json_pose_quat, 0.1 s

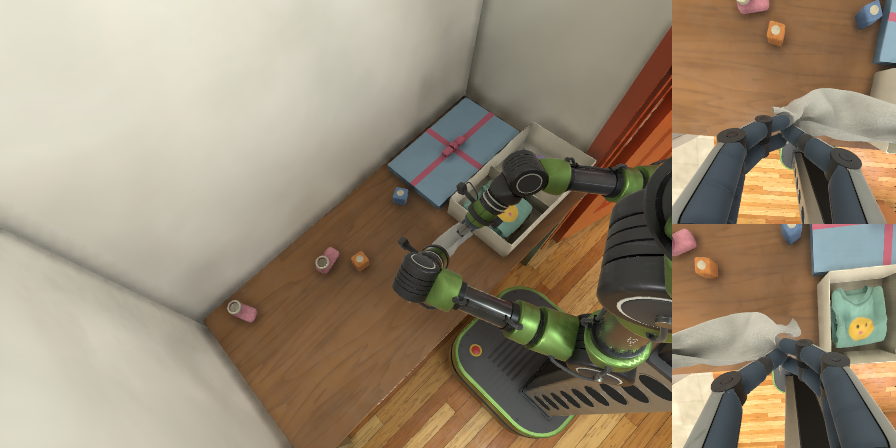R 369 86 268, 21 1 -98, 1 -100 0, 0, tips 0 -6 145, 12 3 146, -12 4 146. L 365 265 268, 21 0 -98, 1 -100 0, 0, tips 0 8 143, 12 -3 145, -12 -4 144. Base. Camera 155 529 1257, 42 -18 -89, -65 -75 -15
{"right": {"position": [0.369, 0.086, 0.268], "rotation": [0.002, -0.994, -0.006, -0.105], "gripper": 0.000, "thumb": [0.000, -0.006, 0.145], "index": [0.012, 0.003, 0.146], "middle": [-0.012, 0.004, 0.146]}, "left": {"position": [0.365, 0.265, 0.268], "rotation": [0.001, -0.995, -0.007, -0.104], "gripper": 0.000, "thumb": [0.000, 0.008, 0.143], "index": [0.012, -0.003, 0.145], "middle": [-0.012, -0.004, 0.144]}, "base": [0.000, 0.000, 0.000]}

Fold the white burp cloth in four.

{"right": {"position": [0.368, 0.086, 0.268], "thumb": [0.000, 0.016, 0.132], "index": [0.012, -0.014, 0.137], "middle": [-0.012, -0.013, 0.137]}, "left": {"thumb": [0.000, -0.010, 0.133], "index": [0.012, 0.012, 0.138], "middle": [-0.012, 0.008, 0.138]}}
